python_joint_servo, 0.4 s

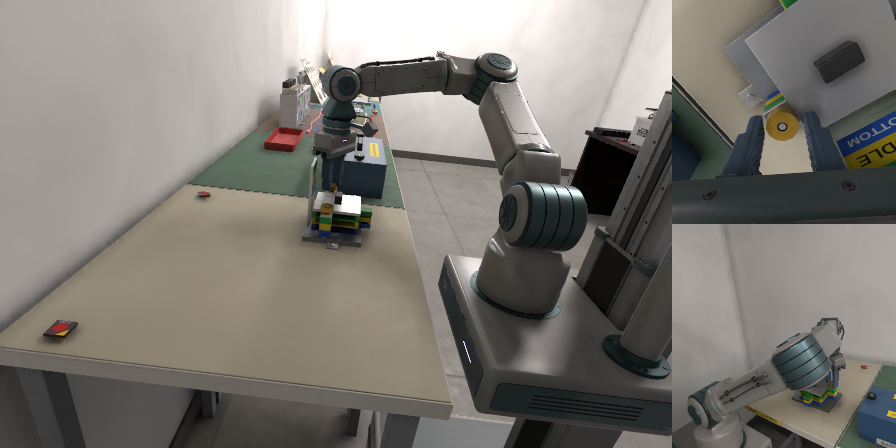R joints -91 -60 -87 112 -60 82 -130, 441 -227 84, 0 0 -100, 48 88 0, 34. Torso joints 457. Camera 402 645 393, 2 -90 -43, -99 -7 10
arm.servo_j([-1.592, -1.042, -1.518, 1.952, -1.055, 1.423, -2.268])
arm.gripper.move(0.034)
torso.move(0.457)

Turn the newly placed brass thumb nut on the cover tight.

arm.servo_j([-1.596, -1.077, -1.494, 1.951, -1.080, 1.457, -2.486])
arm.gripper.move(0.020)
